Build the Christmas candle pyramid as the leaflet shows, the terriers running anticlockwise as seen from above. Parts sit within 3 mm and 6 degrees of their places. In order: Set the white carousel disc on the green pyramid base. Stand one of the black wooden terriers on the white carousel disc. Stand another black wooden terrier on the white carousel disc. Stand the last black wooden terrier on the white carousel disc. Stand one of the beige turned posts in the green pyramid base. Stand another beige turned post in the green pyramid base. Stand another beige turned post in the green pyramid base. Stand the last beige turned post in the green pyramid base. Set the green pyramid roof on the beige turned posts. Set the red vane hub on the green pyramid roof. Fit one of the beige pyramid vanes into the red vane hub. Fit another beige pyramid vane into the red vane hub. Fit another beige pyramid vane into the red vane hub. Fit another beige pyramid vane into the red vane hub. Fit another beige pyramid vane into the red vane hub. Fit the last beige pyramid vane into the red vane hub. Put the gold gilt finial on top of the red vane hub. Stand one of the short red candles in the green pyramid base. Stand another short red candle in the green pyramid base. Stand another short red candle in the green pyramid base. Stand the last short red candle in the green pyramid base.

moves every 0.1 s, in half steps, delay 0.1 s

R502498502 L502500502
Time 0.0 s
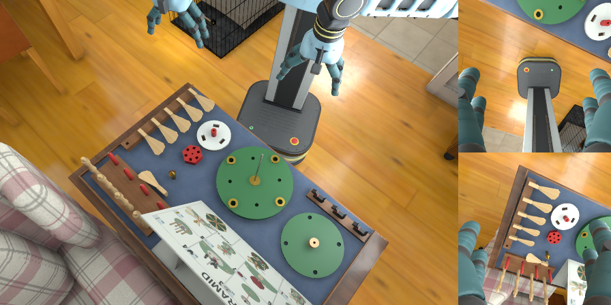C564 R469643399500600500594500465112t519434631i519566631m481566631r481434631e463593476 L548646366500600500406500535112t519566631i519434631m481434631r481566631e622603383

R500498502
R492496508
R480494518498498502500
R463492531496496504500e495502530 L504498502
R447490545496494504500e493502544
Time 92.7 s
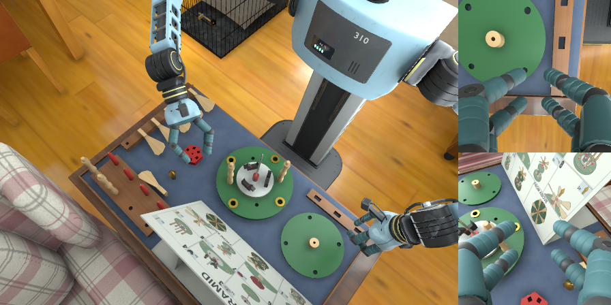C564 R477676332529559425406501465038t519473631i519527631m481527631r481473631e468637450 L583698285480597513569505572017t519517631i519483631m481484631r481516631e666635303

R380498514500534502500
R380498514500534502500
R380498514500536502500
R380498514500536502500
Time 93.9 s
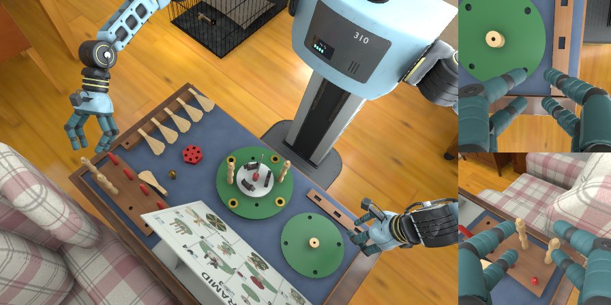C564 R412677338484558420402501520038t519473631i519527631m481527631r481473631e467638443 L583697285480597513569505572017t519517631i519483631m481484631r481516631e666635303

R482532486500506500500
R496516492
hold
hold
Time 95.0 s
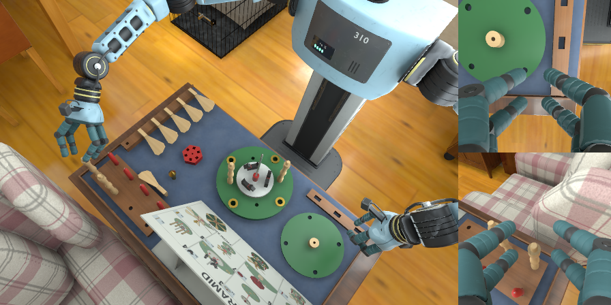C564 R406682335480557421403501525038t519473631i519527631m481527631r481473631e467641436 L583697285480597513569505572017t519517631i519483631m481484631r481516631e666635303

R500512492t500506500i500494500m500495500r500505500
R498524486
R498530484t500506500i500494500r500505500
R498524488t500506500i500494500m500496500r500505500
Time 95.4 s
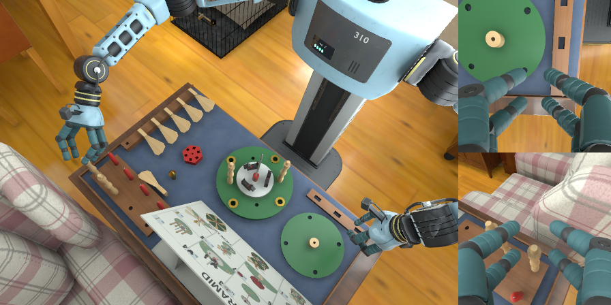C564 R405685334480557421403501525029t519478631i519523631m481523631r481476631e468642434 L583697285480597513569505572017t519517631i519483631m481484631r481516631e666635303

R500514494500500502500t500506500i500494500m500496500r500505500
Rt500506500i500494500m500496500r500505500
Rt500506500i500494500m500496500r500505500
Rt500506500i500494500m500496500r500505500
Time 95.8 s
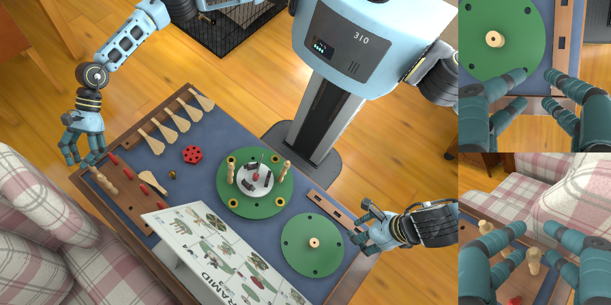C564 R405688332480557421403500525015t519485631i519516631m481519631r481482631e468644431 L583697285480597513569505572017t519517631i519483631m481484631r481516631e666635303

Rt500506499i500494499m500496500r500505500
Rt500506499i500494499m500496500r500505500
Rt500505500i500495500m500501500r500499500
Rt500504500i500496500m500501500r500499500
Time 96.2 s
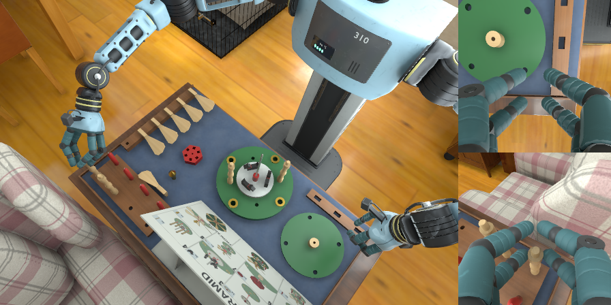C564 R405688332480557421403500525001t519492631i519509631m481517631r481485632e468644431 L583697285480597513569505572017t519517631i519483631m481484631r481516631e666635303

Ri500496500
Rt500503498i500495498m500493498r500507498
Rt500505497i500493496m500490497r500511496
Rt500503499i500495498m500493498r500507498
Ri500496498
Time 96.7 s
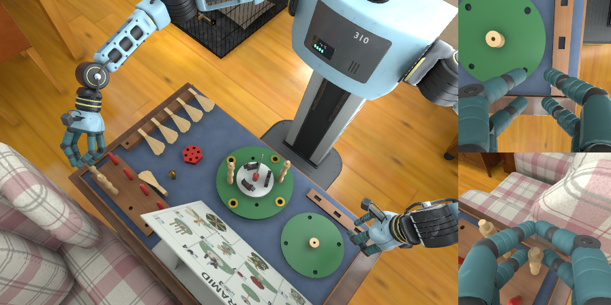C564 R405688332480557421403500525000t519495630i519507631m481516631r481486631e468644431 L583697285480597513569505572017t519517631i519483631m481484631r481516631e666635303

hold
hold
R502494502
R502488502
R502480502i500496498
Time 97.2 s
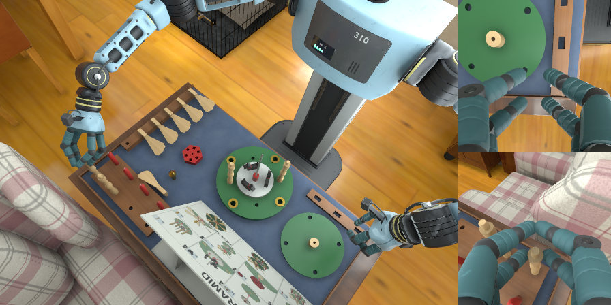C564 R405688332480557421403500525000t518495631i519507631m481516631r481486631e468644431 L583697285480597513569505572017t519517631i519483631m481484631r481516631e666635303

R504474502
R512460506500498500500
R528452511500494500500t500502498
R560458525500488500500
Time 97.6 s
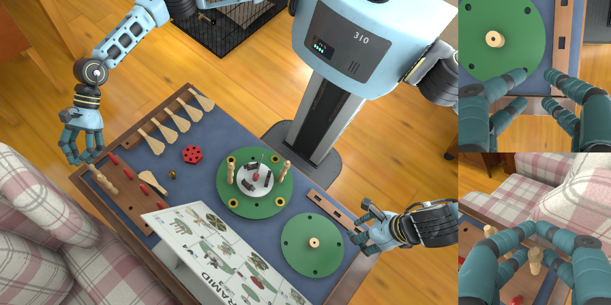C564 R406683332480557421403500524000t518495631i519508631m481516631r481486631e468642433 L583697285480597513569505572017t519517631i519483631m481484631r481516631e666635303

R593472534498480500500t500502499
R613486542498476500500
R621494546500472500500t500502499
R623498546500468498500t500502499e516488578
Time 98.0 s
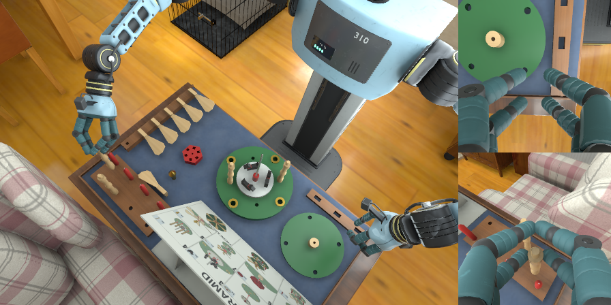C564 R419678337487557419401499515000t519494631i519507631m481516631r481486631e468639446 L583697285480597513569505572017t519517631i519483631m481484631r481516631e666635303

R623498544500466498500e517492568
R623496544500464498500
R623496544500462500500
R623496544500460500500i500497498
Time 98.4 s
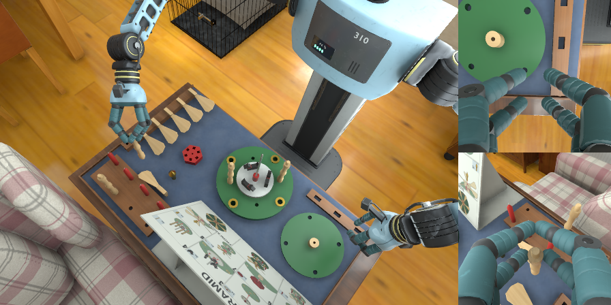C564 R440677345502557418400499497000t519494630i519507630m481516631r481486631e471637460 L583698285480597513569505572017t519517631i519483631m481484631r481516631e666635303

R623498544500460500500
R623498544502460500500
R623498540502460498500i500497499
R625496532500460498500
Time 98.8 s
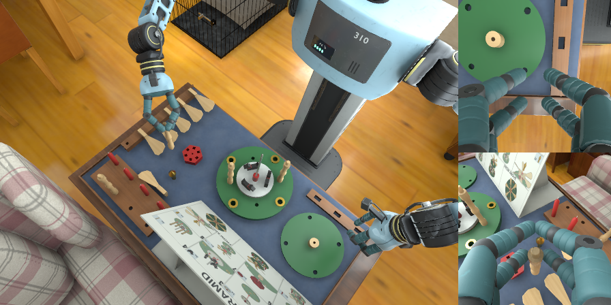C564 R462677353520557421403498474000t519494630i519508630m481516631r481486631e475637469 L583697285480597513569505572017t519517631i519483631m481484631r481516631e666635303

R624496522500460498500
R626496508500462500500
R626496494500464500500
R626496476500466500500i500496499e477504458
